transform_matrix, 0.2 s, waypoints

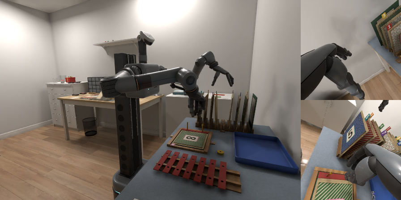R 494 -239 112, -2 -2 -100, 38 93 -2, 16, tips 17 31 123, 25 63 124, 6 64 125, -13 40 66. L 598 154 233, 0 0 -100, -100 0 0, 96, tips 17 13 122, 29 -106 123, 6 -107 125, -18 -107 121. Base. Camera 655 -1051 348, -46 87 -19, 89 46 -3
right matrix: -0.926 0.376 -0.021 0.494 0.376 0.926 -0.016 -0.239 0.014 -0.023 -1.000 0.112; gripper: 0.016; thumb: 0.017 0.031 0.123; index: 0.025 0.063 0.124; middle: 0.006 0.064 0.125; ring: -0.013 0.040 0.066
left matrix: 0.000 -1.000 -0.001 0.598 -1.000 0.000 0.000 0.154 0.000 0.001 -1.000 0.233; gripper: 0.096; thumb: 0.017 0.013 0.122; index: 0.029 -0.106 0.123; middle: 0.006 -0.107 0.125; ring: -0.018 -0.107 0.121
base: 0.000 0.000 0.000

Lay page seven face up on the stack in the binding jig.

right matrix: -0.856 0.517 -0.020 0.494 0.517 0.856 -0.013 -0.239 0.010 -0.021 -1.000 0.136; gripper: 0.015; thumb: 0.017 0.032 0.123; index: 0.025 0.062 0.124; middle: 0.006 0.062 0.124; ring: -0.013 0.040 0.067
left matrix: 0.000 -1.000 -0.001 0.598 -1.000 0.000 0.001 0.154 -0.001 0.001 -1.000 0.233
